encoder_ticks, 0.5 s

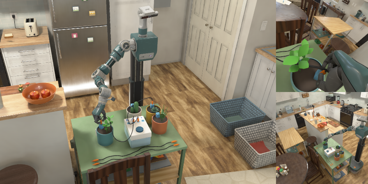R joints 26 50 -12 80 24 -71 67, 598 -501 157, 20 12 -97, 50 -87 0, 7, tips 18 31 106, 18 62 108, 6 43 72, -10 41 63, -21 38 58. Torso joints 845. Base. Camera 2092 -748 1374, -80 28 -54, 32 95 2
2341,2614,1909,2958,2320,1237,2810,7,18,31,106,18,62,108,6,43,72,-10,41,63,-21,38,58,845,0,0,2048

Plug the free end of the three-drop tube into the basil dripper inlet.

2338,2626,1916,2977,2330,1221,2804,8,17,30,107,18,63,108,6,44,74,-10,40,66,-21,39,59,845,0,0,2048
